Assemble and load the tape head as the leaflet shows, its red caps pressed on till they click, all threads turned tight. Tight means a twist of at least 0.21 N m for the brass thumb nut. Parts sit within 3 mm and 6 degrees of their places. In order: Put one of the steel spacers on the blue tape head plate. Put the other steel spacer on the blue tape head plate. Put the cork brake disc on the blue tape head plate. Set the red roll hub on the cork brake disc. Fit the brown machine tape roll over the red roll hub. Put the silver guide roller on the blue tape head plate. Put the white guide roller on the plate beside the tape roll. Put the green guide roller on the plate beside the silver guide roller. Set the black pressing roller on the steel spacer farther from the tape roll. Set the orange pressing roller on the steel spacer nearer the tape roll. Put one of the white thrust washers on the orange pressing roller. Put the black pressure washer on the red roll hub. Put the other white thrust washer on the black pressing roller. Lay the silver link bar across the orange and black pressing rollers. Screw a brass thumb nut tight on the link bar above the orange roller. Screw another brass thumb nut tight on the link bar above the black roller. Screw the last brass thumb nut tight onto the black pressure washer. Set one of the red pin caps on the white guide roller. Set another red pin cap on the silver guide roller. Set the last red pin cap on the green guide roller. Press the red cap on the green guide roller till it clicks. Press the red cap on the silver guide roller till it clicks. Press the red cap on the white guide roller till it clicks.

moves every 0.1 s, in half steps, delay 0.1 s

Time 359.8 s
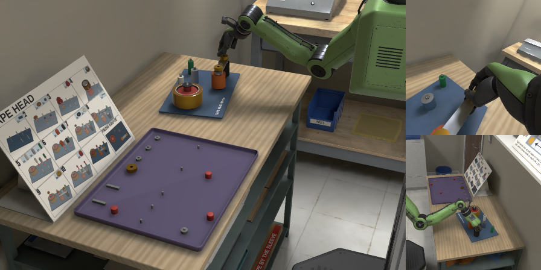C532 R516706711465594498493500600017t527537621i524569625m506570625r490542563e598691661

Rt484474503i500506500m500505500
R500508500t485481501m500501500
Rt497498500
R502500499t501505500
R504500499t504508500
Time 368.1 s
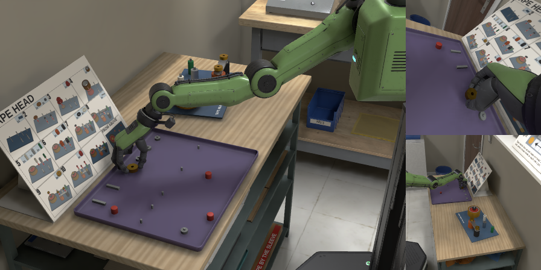C532 R447726565500600500406500466027t515524624i524566625m507567625r490540566e540671590

Ri499498499r500500497
Rt501507499m500497499r500500497
Rt501507499i500497499m500497499r500500497
Rt501509498i500496499m500496499r500500497
Rr500500497
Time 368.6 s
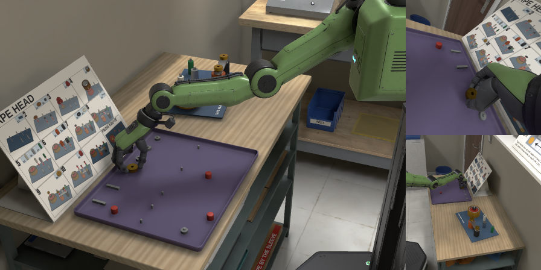C532 R447726565500600500406500466025t515526624i524566625m506566625r490540561e540671590

R500498500t500510498i499495499m500495499r500500497
R500488500r500501497
R500476500r500501497
R500458500t501510498m500494498
R501442504r500501498
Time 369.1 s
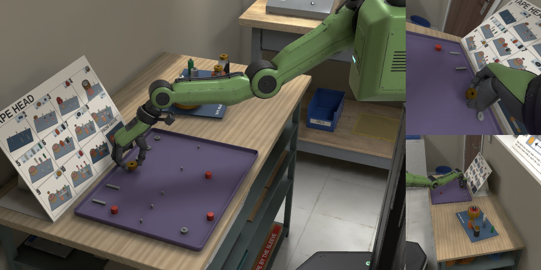C532 R447722565500600500406500466025t515526624i524566625m506566625r490541557e541671589

R507426523500502500500t501512498i499494499
R515418543500506500500t501513497m500493498r500502499
R523426568500512500500t501514496i499493498
R530440585500518500500
R532456597500524500500i499492498m500492497
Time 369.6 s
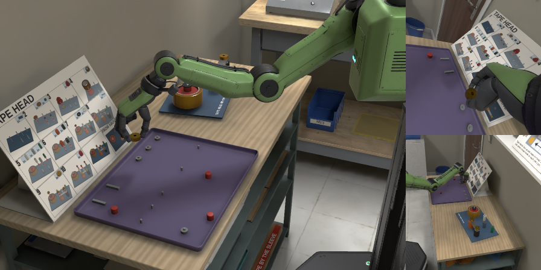C532 R452702578499600500403499474025t515526624i524566625m506566626r490543556e544677594

R534468603499526498500
R536480606501530497500
R535488609501532497500
R535496609502534499500
R535500609500536500500
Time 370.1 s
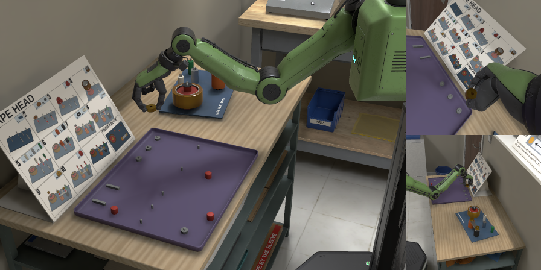C532 R462697606500600500400500502024t515526624i524566625m507565625r490543556e549686608

R535502609500538500500
R533502605502536499500
R531502595502534499500
R527502580499530498500
R520502561500524500500
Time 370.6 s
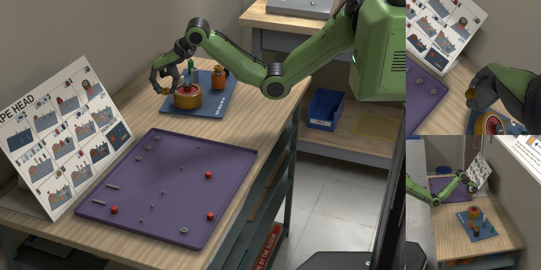C532 R470698632500600499406500533024t515526624i524566625m507565625r490543556e555690624

R513502544502516499500
R510504530502510499500
R507504517500506500500
R503502507
hold
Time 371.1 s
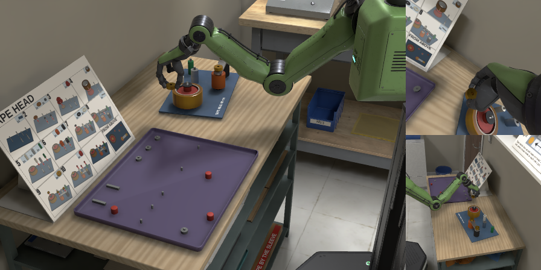C532 R473699639500600500409500542024t515526624i524566625m507565625r490543556e557690629

R500498500
hold
R500498500500500500500 B500500499
B500500489
B500500472
R503500501 B500500457
R503500503 B500500453
